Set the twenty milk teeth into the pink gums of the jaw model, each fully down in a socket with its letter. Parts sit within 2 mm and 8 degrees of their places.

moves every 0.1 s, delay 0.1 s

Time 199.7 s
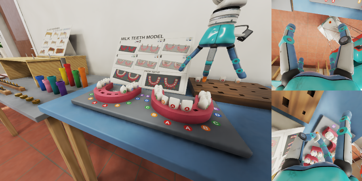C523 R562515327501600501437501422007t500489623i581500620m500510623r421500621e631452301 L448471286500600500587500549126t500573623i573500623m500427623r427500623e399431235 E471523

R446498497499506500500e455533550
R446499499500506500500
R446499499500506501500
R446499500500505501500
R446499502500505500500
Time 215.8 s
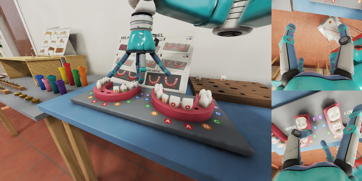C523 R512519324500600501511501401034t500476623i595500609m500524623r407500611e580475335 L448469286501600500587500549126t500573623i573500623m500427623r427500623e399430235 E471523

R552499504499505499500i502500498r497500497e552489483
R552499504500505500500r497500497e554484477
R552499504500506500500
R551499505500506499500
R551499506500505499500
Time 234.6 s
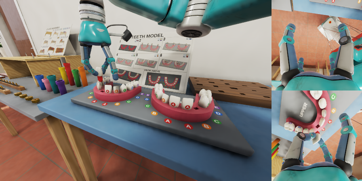C523 R477515324494600505443501418009t500488622i575500622m500511623r424500622e550475333 L448469286500600500587500549126t500573623i573500623m500427623r427500623e399430235 E471523

R502517499501500500500
R501515499
R500513499
R500511499
R501510499
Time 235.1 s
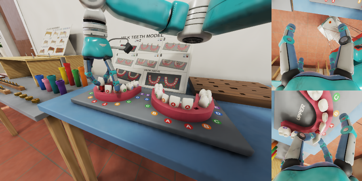C523 R477524324494600506443502418009t500488622i575500622m500511623r424500622e551481333 L448469286500600500587500549126t500573623i573500623m500427623r427500623e399430235 E471523

R501508500
R500506500
R500505499
R501502499
hold
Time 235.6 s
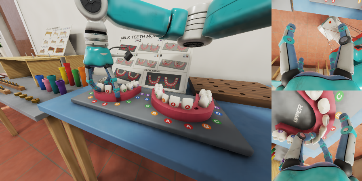C523 R477529324494600506443502418009t500488622i575500622m500511623r424500622e551483333 L448469286500600500587500549126t500573623i573500623m500427623r427500623e399430235 E471523

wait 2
Rt500505498m500493497
R501498500t500499500m500499500
Rt500498500m500501500
R500498499t500497500m500503500
R500496499t500497499m500503499
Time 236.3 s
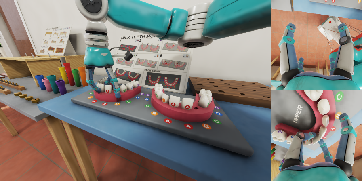C523 R477528324494600506443502418012t500486623i575500622m500512623r424500622e551483333 L448469286500600500587500549126t500573623i573500623m500427623r427500623e399430235 E471523

R500493499t500492500i506500497m500509499r494500497
R501487500t500492501i513500493m500511500r488500493
R501481499t500493501i513500493
R504478499i514500491r489500493
R509478499499500499500t500498500i510500493r489500492
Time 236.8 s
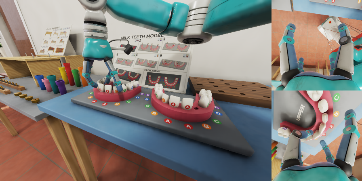C523 R478522324494600506443502418032t500477623i586500616m500523623r415500617e551480333 L448469286500600500587500549126t500573623i573500623m500427623r427500623e399430235 E471523

R519477499r491500493
R529476499498500498500i504500496e524479505
R536476498498500498500e533474505
R540478498498500498500i502500498e535481503
R545480498498500498500i501500499r499500499
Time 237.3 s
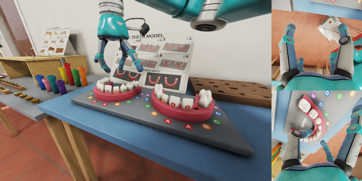C523 R492510324497600504443501418035t500476623i595500609m500524623r405500609e561471335 L448469286500600500587500549126t500573623i573500623m500427623r427500623e399430235 E471523

R547481498498500498500i500500501e543484498
R542484498498500498500i500500501e540480496
R534487498498500498500e533485494
R523492499
R514495499
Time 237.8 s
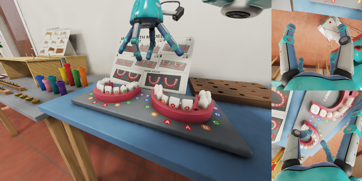C523 R514503323500600500442500418035t500476623i596500609m500524623r404500608e583463334 L448470286500600500587500549126t500573623i573500623m500427623r427500623e399430235 E471523

R507497499i501500499
R503498499
hold
R500498500
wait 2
B500500501
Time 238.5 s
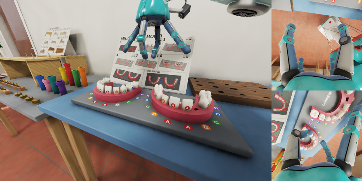C523 R516502323500600500442500418035t500476623i595500609m500524623r404500608e587462333 L448470286500600500587500549126t500573623i573500623m500427623r427500623e399430235 E471523

B500500510
B500500526
B500500544
R499499499 L499498498 B500502555
B500504559
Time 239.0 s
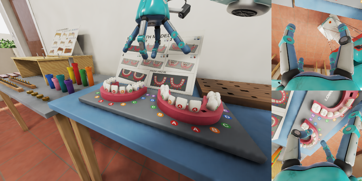C523 R516502323500600500442500418035t500476623i595500609m500524623r404500608e586462333 L448470286500600500587500549126t500573623i573500623m500427623r427500623e399430235 E471523

R499499500 B500505556
B500508546
B500510530
B500511513
R502499500 L501499500 B497512501
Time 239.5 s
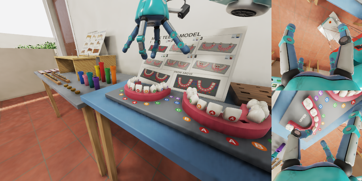C523 R516502323500600500442500418035t500476623i595500609m500524623r404500608e586462333 L448470286501600500587500549126t500573623i573500623m500427623r427500623e399430235 E471523

L502499499 B490513496
B483512499
B476510512
B470509517
B465508519
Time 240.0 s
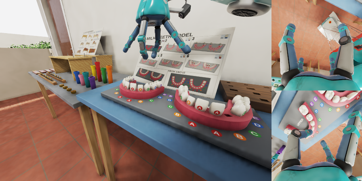C523 R517502323500600500442500418035t500476623i595500609m500524623r404500608e587462333 L448470286500600500587500549126t500573623i573500623m500427623r427500623e399430234 E471523

R501498498 B460507519
B454506518
B449505518
R501498498500500500500 B445504518
L501498499 B441503517
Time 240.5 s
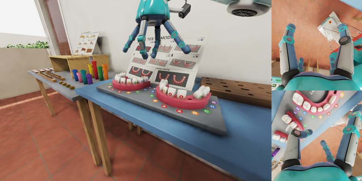C523 R516502323500600500442500418035t500476623i595500609m500524623r404500608e587462333 L448470286500600500587500549126t500573623i573500623m500427623r427500623e399430234 E471523

B437502515
B434501512
B431500509
B430500507
B429500504
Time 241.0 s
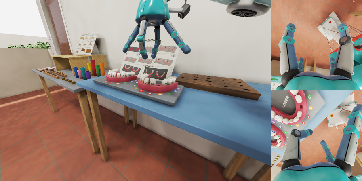C523 R516502323500600500442500418035t500476623i595500609m500524623r404500608e586462333 L448470286500600500587500549126t500573623i573500623m500427623r427500623e399430235 E471523

B427499502
B427499500
B427499498
B428499497
B429498496
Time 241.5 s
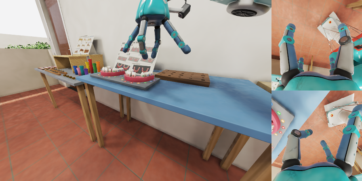C523 R516502323500600500442500418035t500476623i595500609m500524623r404500608e589462329 L448470286500600500587500549126t500573623i573500623m500427623r427500623e401430231 E471523

B431498494
B432499492
B435499491
B438498492
B441499491
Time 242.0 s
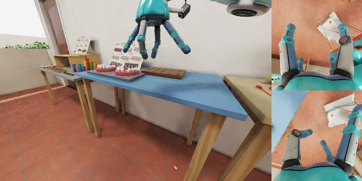C523 R516502323500600500442500418035t500476623i595500609m500524623r404500608e586462333 L448470286500600500587500549126t500573623i573500623m500427623r427500623e399430235 E471523

B446499489
B450499491
B454498491
B459498492
B464498491
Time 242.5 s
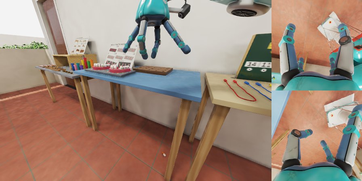C523 R516502323500600500442500418035t500476623i595500609m500524623r404500608e586462333 L448470286500600500587500549126t500573623i573500623m500427623r427500623e399430235 E471523

B470499490
B476499489
B481499490
B487499491
B494498492
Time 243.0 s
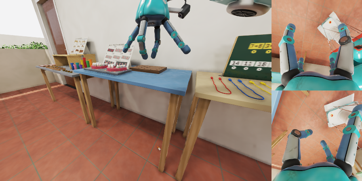C523 R516502323500600500442500418035t500476623i595500609m500524623r404500608e586462333 L448470286500600500587500549126t500573623i573500623m500427623r427500623e399430235 E471523

hold
hold
hold
hold
hold
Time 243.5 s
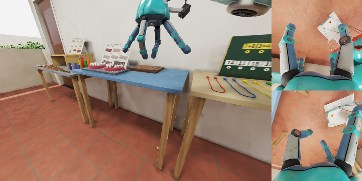C523 R516502323500600500442500418035t500476623i595500609m500524623r404500608e586462333 L448470286500600500587500549126t500573623i573500623m500427623r427500623e399430235 E471523

B500500500
hold
R498500500500502501500
R493504503501506502500e495508502
R488508506501510503500e493515503 Le499502500
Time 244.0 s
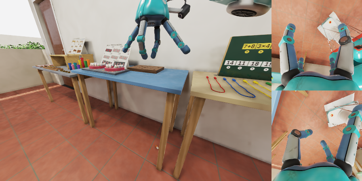C523 R516502323500600500442500419035t500476623i595500609m500524623r404500608e586462333 L448470286500600500587500549126t500573623i573500623m500427623r427500623e399430235 E471523

R484510508501514505500e491522504
R480513509501518507500e489526503 Le500498500
R477517510500522508500e487531502
R474520512499526510500e487536500
R473525513498531511500e487544498
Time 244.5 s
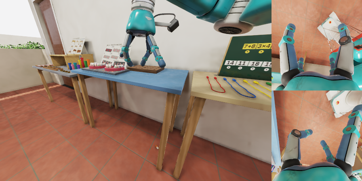C523 R506510328490599503420493440035t500476623i595500610m500524623r404500608e580475335 L448470286500600500587500549126t500573623i573500623m500427623r427500623e399430235 E471523

R473527516496535511500e486549494
R475530516493539512500e487551490
R479534516491543512500e489554484
R483539517490546512500e490557478
R488544517488549511500e491557472
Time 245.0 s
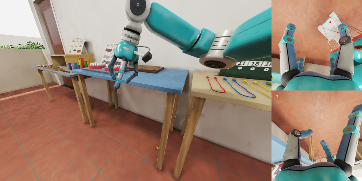C523 R491526337472596507404471506035t500476623i595500610m500524623r404500608e573502330 L448470286500600500587500549126t500573623i573500623m500427623r427500623e399430235 E471523

R496549516485551509500e492556466
R504554514484553507500e494554461
R512559510484554505500e495550456
R519562505484553503500e497545453
R526564498484552501500e497540451
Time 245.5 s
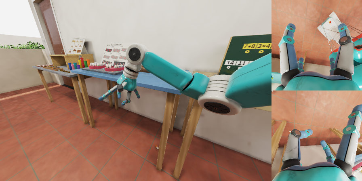C523 R490555345467594512460474588035t500476623i595500610m500524623r404500608e569531311 L448470286500600500587500549126t500573623i573500623m500427623r427500623e399430235 E471523

R532565491485550498500e497534450
R534563485486547496500e497527451
R535558479488543494500e497521454
R535552475489538493500e497517458
R533545473490533492500e497513463
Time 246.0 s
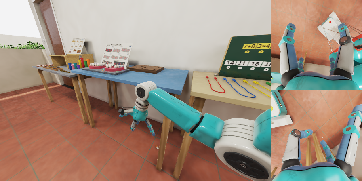C523 R509593338485598509555501584035t500476623i595500610m500524623r404500608e567550279 L448470286500600500587500549126t500573623i573500623m500427623r427500623e399430235 E471523

R529538473492528492500e497509468
R524529476494522493500e498506474
R518521481496516495500e498503481
R512513487497510496500
R506506493499505498500
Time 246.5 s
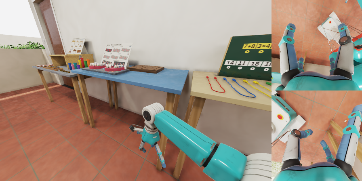C523 R523610327498600501585501553035t500476623i595500610m500524623r404500608e566553268 L448470286500600500587500549126t500573623i573500623m500427623r427500623e399430235 E471523

hold
hold
hold
hold
hold
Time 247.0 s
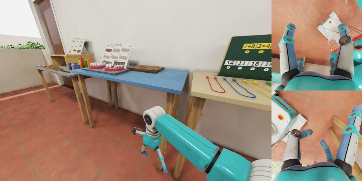C523 R524612325500600500587500549035t500476623i595500610m500524623r404500608e566554266 L448470286500600500587500549126t500573623i573500623m500427623r427500623e399430235 E471523

R500500499 L500500499
R500504499e500506500 L500504499e498509503
R501508499e500511500 L500508500e498517505
R501511499e500514500 L500512500e498520505
R501515500e499517500 L501515500e498521505
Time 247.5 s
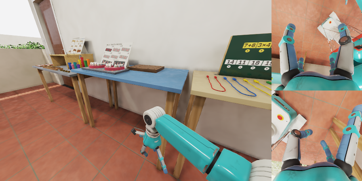C523 R524612325500600500587500550035t500476623i595500610m500524623r404500608e566554266 L448470286501600500587500549126t500573623i573500623m500427623r427500623e398432236 E471523

R500519499499500500500e499520501 L501519499e497525505
R500522499e500521501 L500521500e496527505
R500524500e500521500 L500524500e496528506
R500523500e500521500 L500523499e496527505
R500519499e500521500 L500520499e497525505
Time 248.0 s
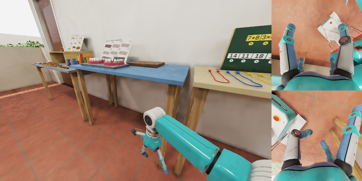C523 R525613324500600499587500550035t500476623i595500610m500524623r404500608e566554266 L448471286500600500587500549126t500573623i573500623m500427623r427500623e397435239 E471523

R501517499e501521499 L500518499e497524505
R501518500e500521500 L501518499e498523505
R500519500e500521500 L500519500499500500500e497523505
R500520500e500521500 L500520500e497524505
R501519499e500521500 L500518499e497524505
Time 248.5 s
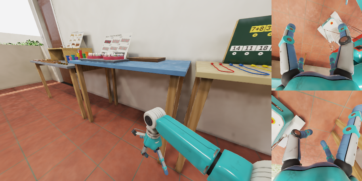C523 R525613324500600499587500550035t500476623i595500610m500524623r404500608e566554266 L448471286500600499587500549126t500573623i573500623m500427623r427500623e395437241 E471523

R501519499e501521500 L501519499e496524505
R500519499e500521500 L501519500e497524505
R500518500e500521500 L500518500e497523505
R500517500e500521500 L500517499e497523505
R501519499e500521501 L500519499e496524505
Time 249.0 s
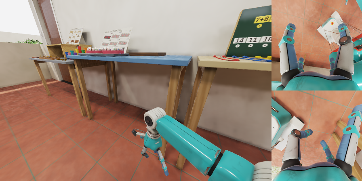C523 R525613323500600499587500550035t500476623i595500610m500524623r404500608e567555265 L448471286501600499587500550126t500573623i573500623m500427623r427500623e393440244 E471523

R501520499e500521500 L500519500e496524505
R500518500500500500500e500521501 L500518500e497523506
R500519500e500521501 L501519499e496524506
R500519500e500521501 L501519499e496524506
R500518500e500521500 L500518499e497524506
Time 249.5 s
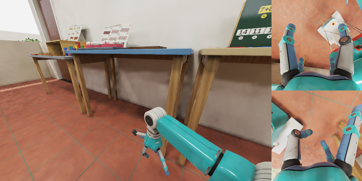C523 R525613323500600499587500550035t500476623i595500610m500524623r404500608e567554265 L448471286501600499587500549126t500573623i573500623m500427623r427500623e392440247 E471523

R500518499e500521500 L500518499e496524506
R501520499e500521500 L500520499500500499500e496525507
R501518500e500521500 L501518500e497524507
R500517500e500521501 L501517500500500500500e498523508
R500519500e500521501 L501519499e498524508
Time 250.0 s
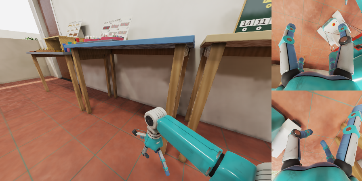C523 R525612323500600499587500550035t500476623i595500610m500524623r404500608e567554265 L448470286501600499587499549126t500573623i573500623m500427623r427500623e390441250 E471523

R500519500e500521501 L500519499e497524508
R500518500e500521500 L500518499e497524508
R500518499e500521500 L501518499e498524508
R500519500e500521500 L501519499e498525509
R500518501e500521501 L500518499e498525509
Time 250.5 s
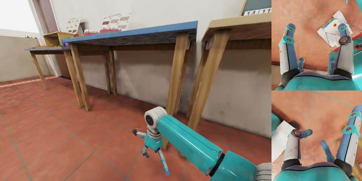C523 R525612323500600499587500550035t500476623i595500610m500524623r404500608e567554265 L448470285501600499587500549126t500573623i573500623m500427623r427500623e389443254 E471523

R500517501e500521501 L500517499e498524509
R499515500e501521500 L501515499e499523509
R499512500501500500500e501521500 L501512498501500500500e500521509
R500509501e500515500 L501508498e500516507
R500505501e500508501 L500505499e501511505
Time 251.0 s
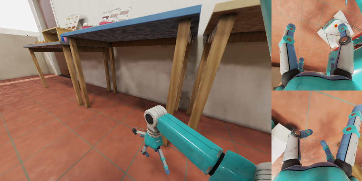C523 R525610323500600499587500550035t500476623i595500610m500524623r404500608e568555265 L448467285501600500587499549126t500573623i573500623m500427623r427500623e388445260 E471523

R499501501e500503501 L501501499e501505503
L501500499500500501500e501502502
hold
L500500499500500500500
hold
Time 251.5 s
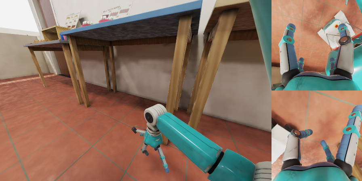C523 R525609324500600500587500550035t500476623i595500610m500524623r404500608e567554266 L449467285500600500587500549126t500573623i573500623m500427623r427500623e389445261 E471523

hold
B504500500
B512500501
B521500502
B530500503
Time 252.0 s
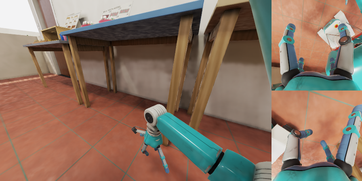C523 R525609324500600500587500550035t500476623i595500610m500524623r404500608e567554266 L448467285500600500587500549126t500573623i573500623m500427623r427500623e388445261 E471523

B539500505
B547500506
R500499500 B554501507
B560501508
L500499500 B564501506
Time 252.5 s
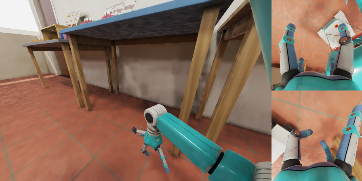C523 R525609324500600500587500550035t500476623i595500610m500524623r404500608e566554269 L448467285500600500587500549126t500573623i573500623m500427623r427500623e387445264 E471523

B566502504
B567502504
B566502501
B564502500
B561502500
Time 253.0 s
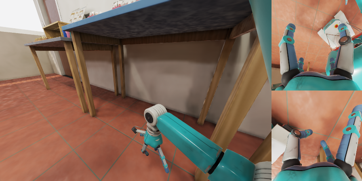C523 R525609324500600499587500550035t500476623i595500610m500524623r404500608e566554269 L448467285500600500587500549126t500573623i573500623m500427623r427500623e387445264 E471523

B555502499
B549502498
B541502497
B532502495
B523502493
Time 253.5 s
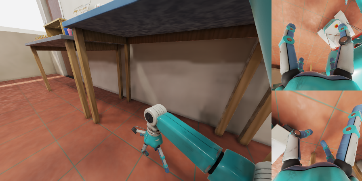C523 R525609323500600499587500550035t500476623i595500610m500524623r404500608e568554265 L448467285501600500587500549126t500573623i573500623m500427623r427500623e389445261 E471523

B514502491
hold
hold
hold
hold
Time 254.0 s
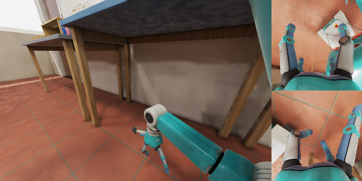C523 R525609324500600500587500550035t500476623i595500610m500524623r404500608e567554266 L449467285500600500587500549126t500573623i573500623m500427623r427500623e388445261 E471523

hold
B500500500
R501499501
R504500504
R510501510501500499500e500500502
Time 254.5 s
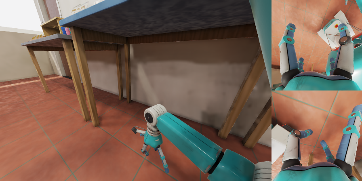C523 R525609324500600499587500550035t500476623i595500610m500524623r404500608e568554266 L448467285501600500587500549126t500573623i573500623m500427623r427500623e388445261 E471523

R516503515502500498500e499500503
R521505519502500498500e500500505
R527506524503501498500e501500507
R533506527503501498500e500501508
R540506529503501497500e500501510
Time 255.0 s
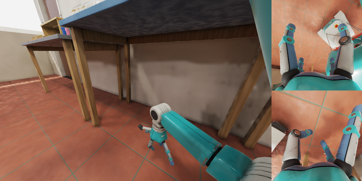C523 R535612333503600503587496549035t500476623i595500610m500524623r404500608e568555268 L448467285501600500587500549126t500573623i573500623m500427623r427500623e388445261 E471523

R546507529503501497500e501500511
R550508527503501497500e501499511
R554508524502501496500e500499511
R558508520502501496500e500500512
R559509515502501497500e500500511
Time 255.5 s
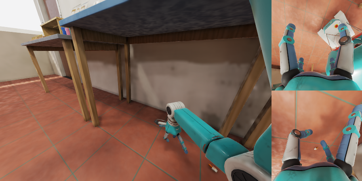C523 R561617349509599507588489547035t500476623i595500610m500524623r404500608e568554275 L448467285501600500587500549126t500573623i573500623m500427623r427500623e388445261 E471523

R560510509501500497500e500499511
R558510504e500499512
R555511497500501499500e501499511
R551513491e500499510
R546514486e499498510
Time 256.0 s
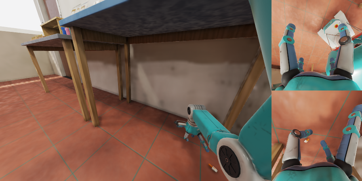C523 R593623354513599508588485546035t500476623i595500610m500524623r404500608e568554281 L448467285501600500587500549126t500573623i573500623m500427623r427500623e388445261 E471523

R539515482499500500500e499498509
R532516480499500501500e499499509
R525517478499500502500e499499508
R519516478499500502500e499499507
R514515479500500502500e499499506
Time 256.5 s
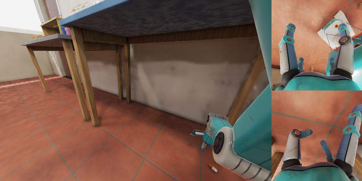C523 R614632344511599506588488546035t500476623i595500610m500524623r404500608e568553286 L448467285501600500587500549126t500573623i573500623m500427623r427500623e388445261 E471523

R508515481500500503500e499499505
R504513483500500503500e499499505
R502511485500500502500e499499504
R500509488500499502500e499499503
R499507490e499500503
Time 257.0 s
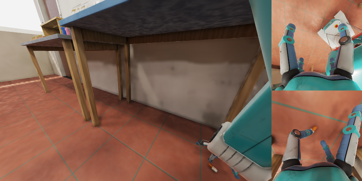C523 R619641334506600506588492546035t500476623i595500610m500524623r404500608e567553289 L448467285501600500587500549126t500573623i573500623m500427623r427500623e388445261 E471523

R499505494500500501500e499500502
R499502497
hold
hold
R501503504498498500500t500505500i501500499m500495500
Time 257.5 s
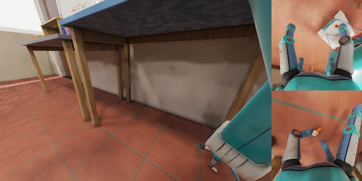C523 R618643331504600506588494547035t500476623i595500610m500524623r404500608e567552290 L448467285500600500587500549126t500573623i573500623m500427623r427500623e388445261 E471523

R502507507497497499500
R502509506498498499500m500495500
R500512502499499500500t500502499i501500499m500496498r501500501
R500513500t500505498i499500501m500492497r505500504
R500512500t500501499i501500499m500497499r500500501
